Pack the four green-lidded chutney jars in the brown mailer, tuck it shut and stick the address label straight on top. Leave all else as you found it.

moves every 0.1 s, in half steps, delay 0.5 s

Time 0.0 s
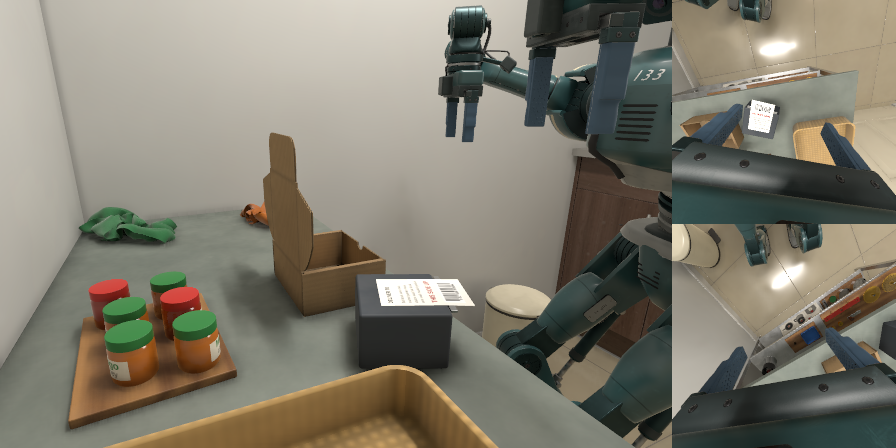C518 R564523464499600500502500400110e584481535 L559511356500600500502500400110e631462336

hold
R500494500 L500494500
R500480500e500482500 L500480500e500482500
R500464500e500464500 L500464500e500464500
R500454500e500454500 L500454500e500454500
R500454500e500454500 L500452500e499454502
R500456500e500456500 L500456500e500456500
R500470500e499464502 L500470500e501464498
R500486500 L500486500
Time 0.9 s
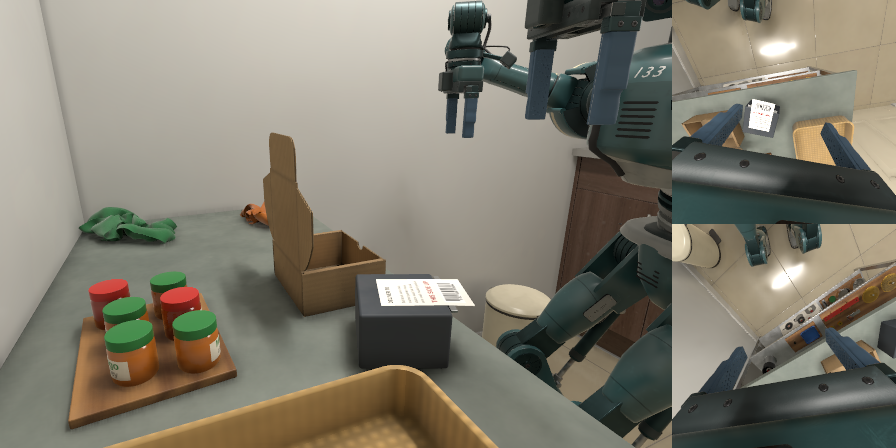C518 R564520464499600500502500400110e584479535 L559507356500600500502500400110e631461337

hold
hold
hold
hold
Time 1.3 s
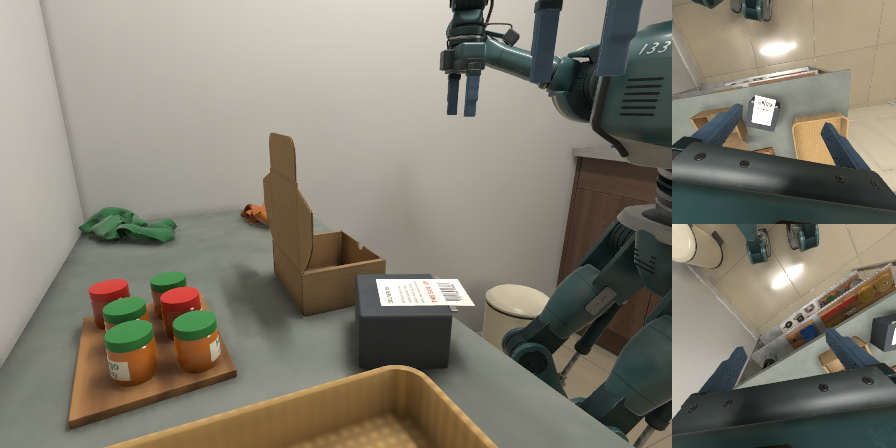C518 R564510464499600500502500400110e584469535 L559498356500600500502500400110e631451337

hold
B506499505
B516496513
B528493521
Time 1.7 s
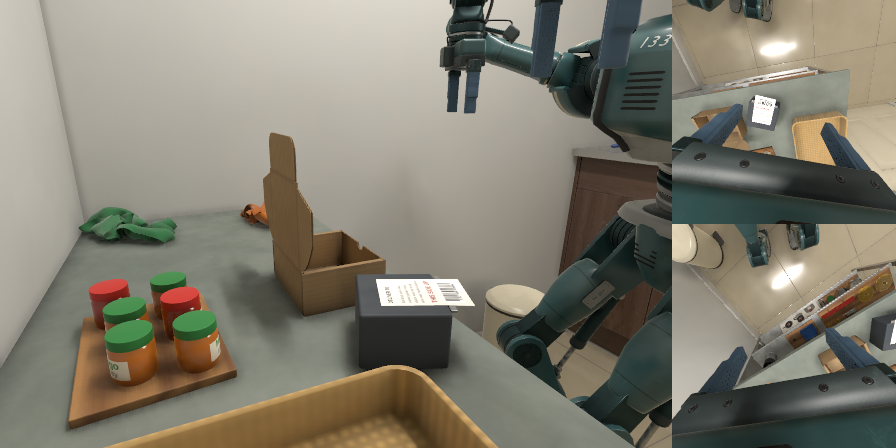C518 R564509464499600500502500400110e584467535 L559497356500600500502500400110e631449336

B538491529
L497502501 B548490537
B555489543
B559488546
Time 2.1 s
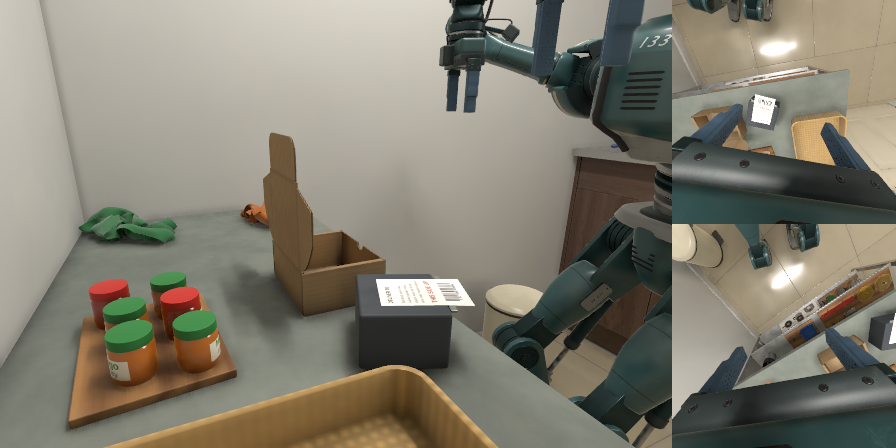C518 R563509464499600500502500400110e582467535 L559497355499600500503500400110e631448336

B562487548
B564486550
B563487549
B559488546
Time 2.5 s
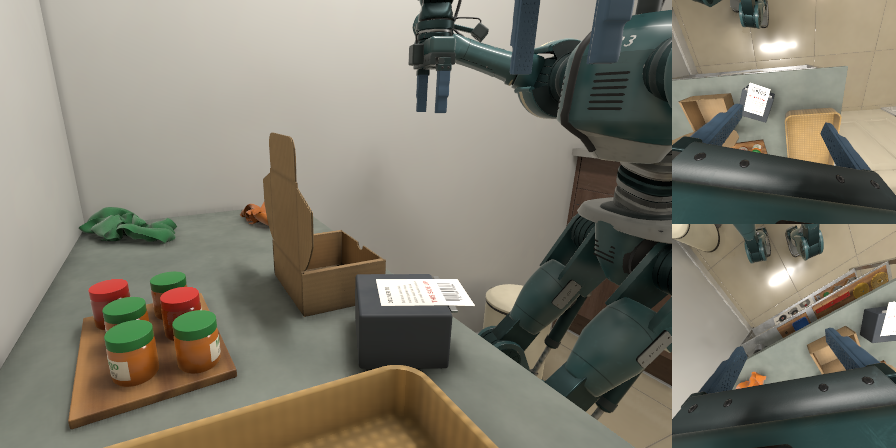C518 R547509458499600500511500401110e560467530 L552497350499600500511500401110e625448337

B553489541
B546490536
B537492529
B526494521
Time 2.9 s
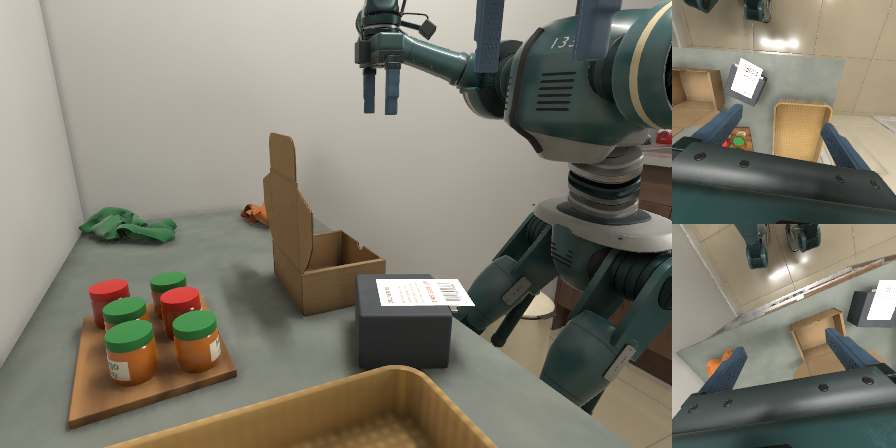C518 R520509445499600500525500403110e523467518 L540497339499600500525500403110e615448336

B515497512
hold
hold
hold
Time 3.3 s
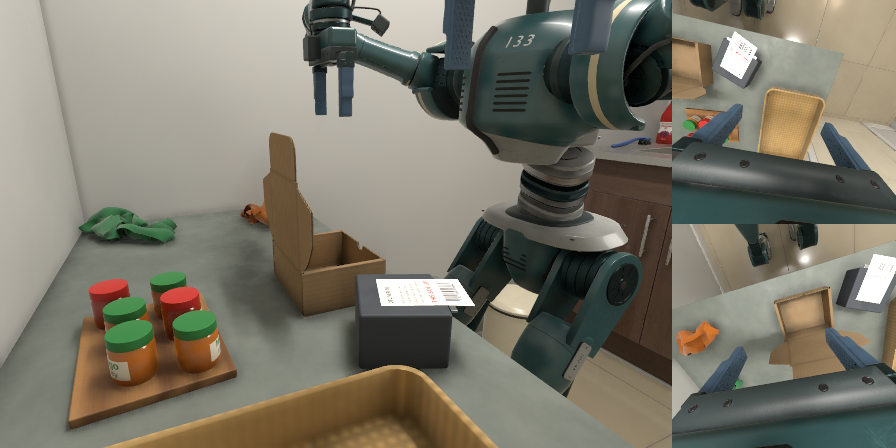C518 R496509428500600500538500408110e492467503 L531497326500600500539500408110e607448335

hold
hold
hold
hold
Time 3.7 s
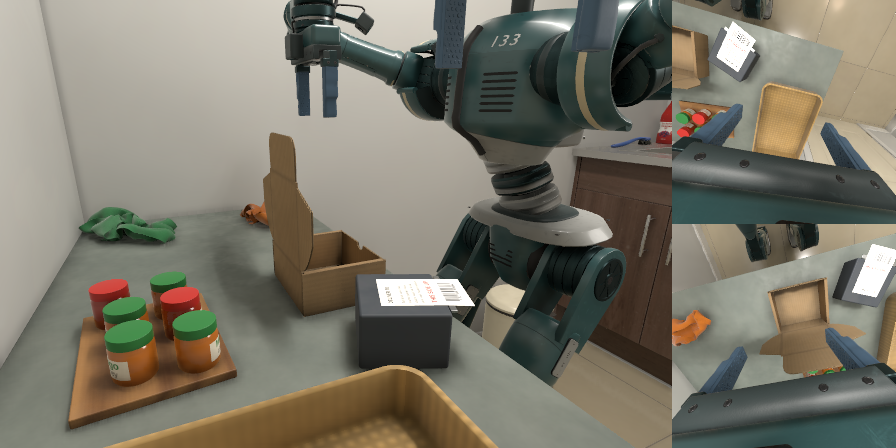C518 R492509424500600500541500409110e482467497 L530497323500600500541500409110e604448334

L497504494487514510494
L492510489474528520488
L490510487472532522500
L489508486469532522495
L489508486469532522500
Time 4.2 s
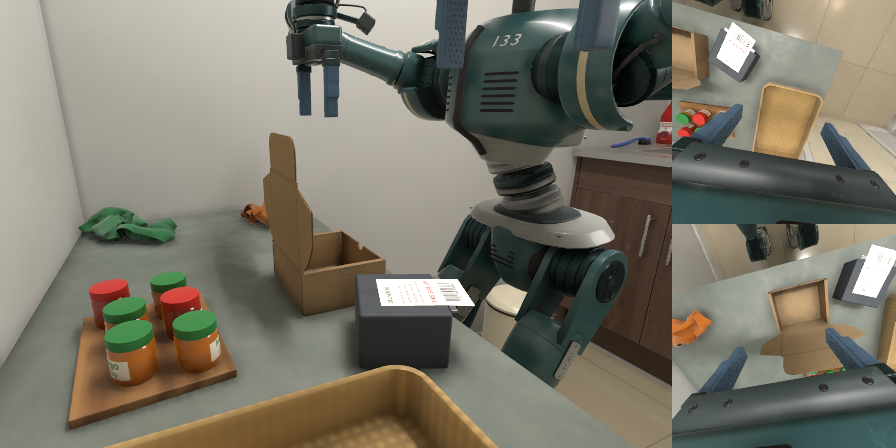C518 R492509424499600500541500409110e483467498 L530497323500600500541500409110e604448334

L489510489470534524494
L489508489470534524500
L489506489470532521494
L489506491470532521500
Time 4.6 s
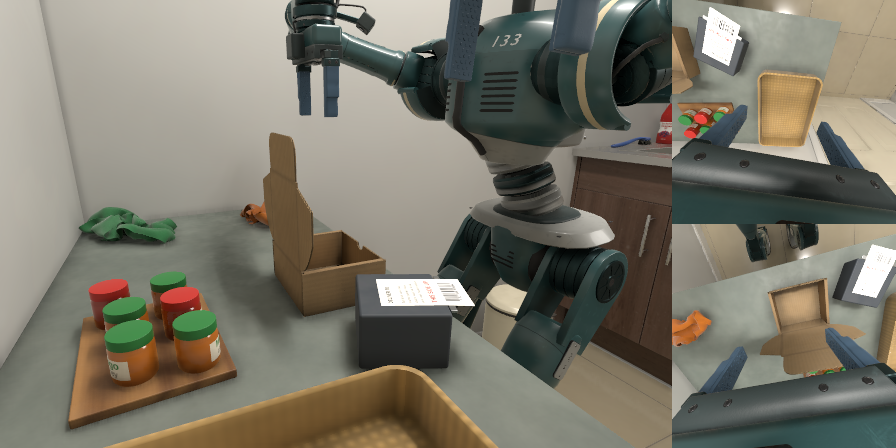C518 R492509424499600500541500409110e483467498 L529499321487598486527490404098e610451333

L489506491472532522494
L489506491470534524500
L487506493470532524495
L489504494470532524500
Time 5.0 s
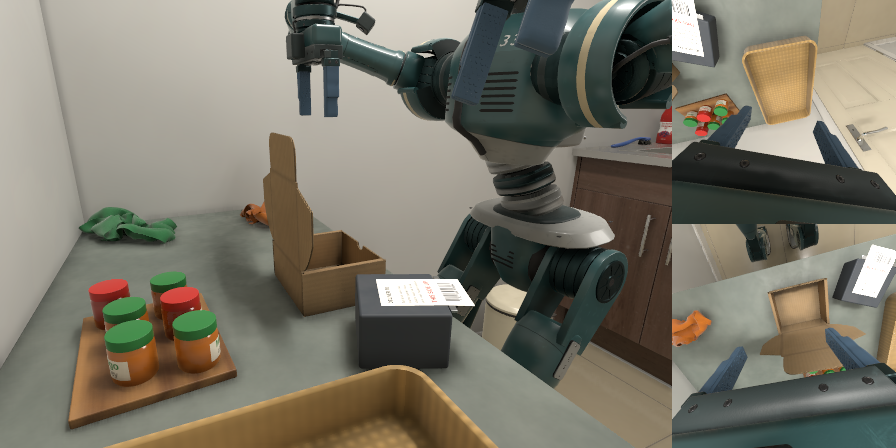C518 R492509424499600500541500409110e483467498 L526500318465589470506471405087e620459330

L490504496469532522494
L490506496469532522500e508642514
L490504496473530521500e507616524
L494504497483518514500
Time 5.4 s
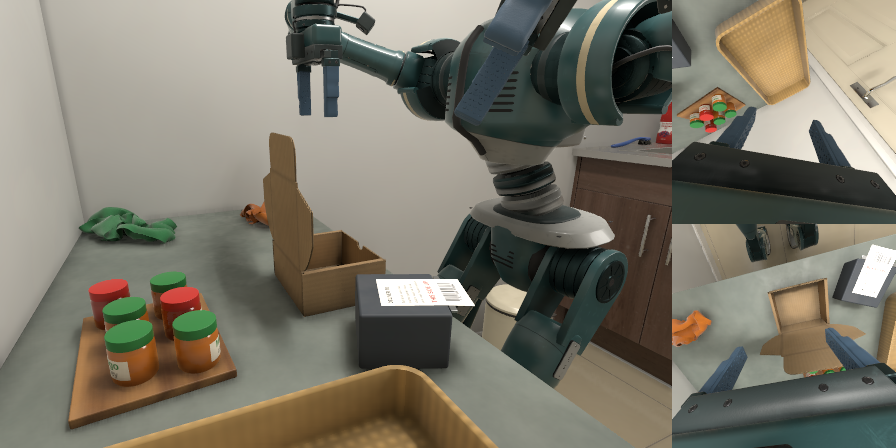C518 R492509424499600500541500409110e483467498 L524502316443573463490449414075e628476326

hold
hold
hold
hold
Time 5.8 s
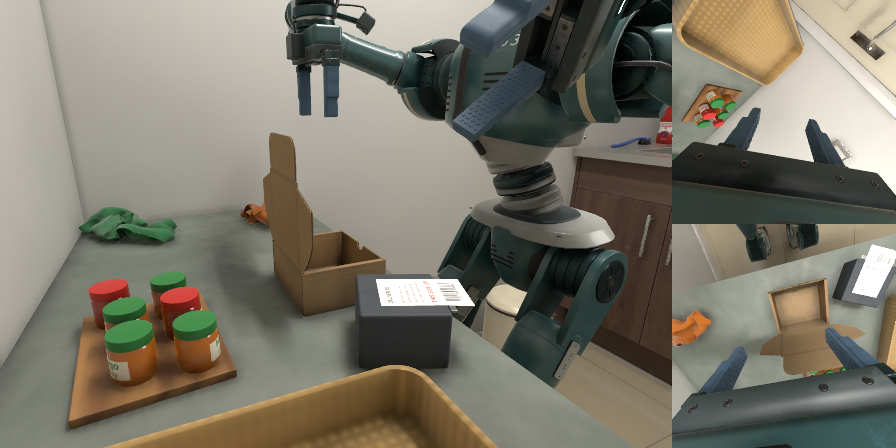C518 R492509424499600500541500409110e483467498 L521503315423553465482429432064e631505326

L499500496500500500500
L496498490500498503500
L490496479499496507500
L486494466497494511500e490518501
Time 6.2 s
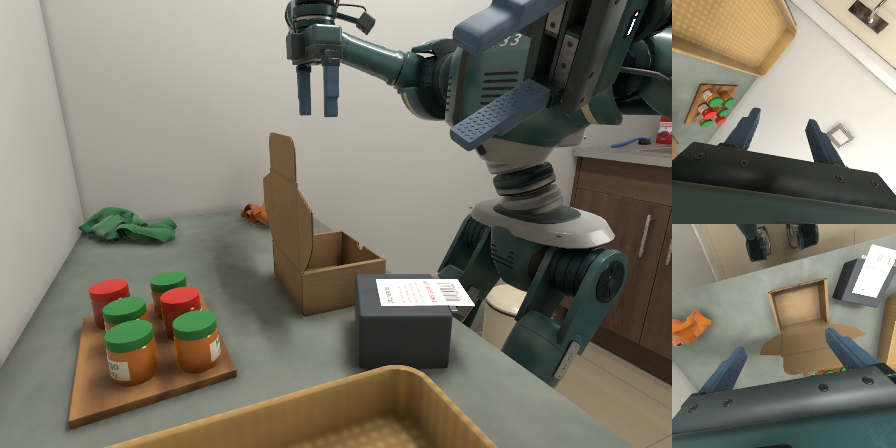C518 R492509424499600500541500409110e483467498 L521503315417546467481423439064e632514329

L481494457496492516500e486526503
L476494450493490518500e483526503
L474494445491488520500e480528503
L468496442487490521500e473532504
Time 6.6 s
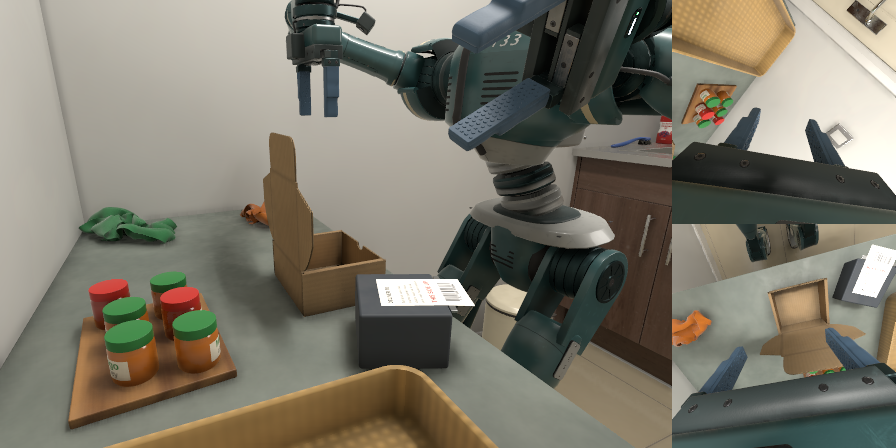C518 R492509424499600500541500409110e483467498 L520503313417544467483423439064e632514329

L461498443484490521500e467534504
L455502449481492521500e462536504
L445504459477496522500e455538505
L435506471473500521500e448534504
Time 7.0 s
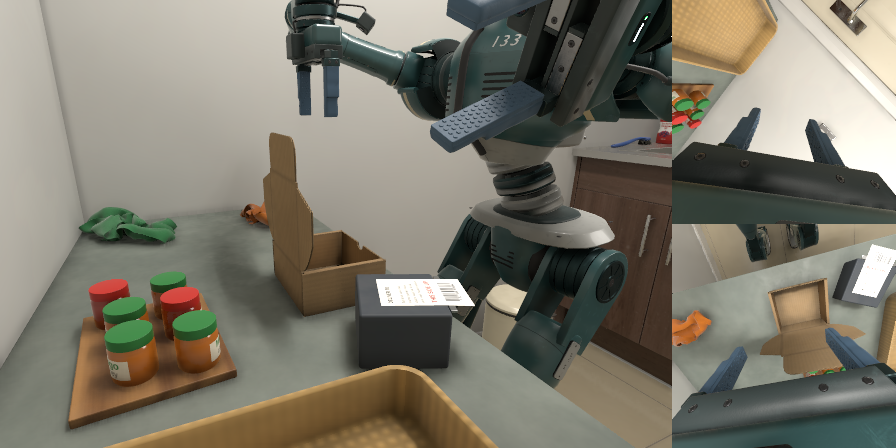C518 R492509424499600500541500409110e483467498 L516501303415533459496419442064e629518329

L422508489469506517500e439530504
L409510513463512511500e432526505
L395510542458518508500e425520506
L385512568453524507500e419514506
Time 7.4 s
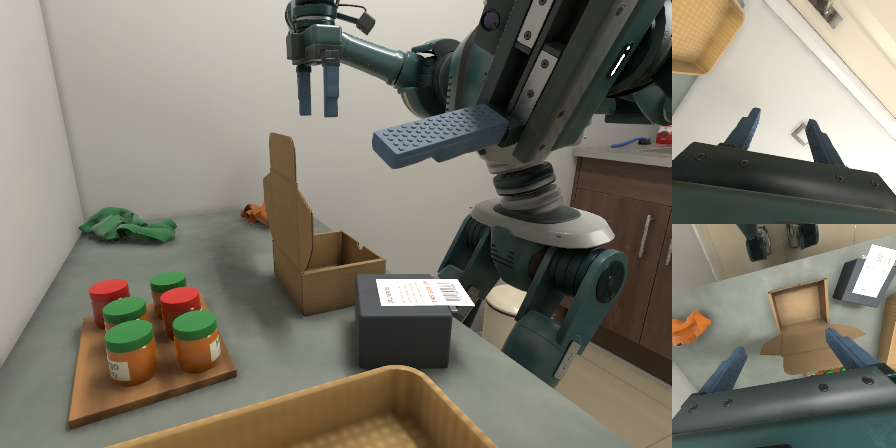C518 R492509424499600500541500409110e483467498 L508501293414517452511414450064e622525330

L380516595449530502500e417506506
L376522622445538498500e412496508
L380530643441544494500
L390542656436548487500
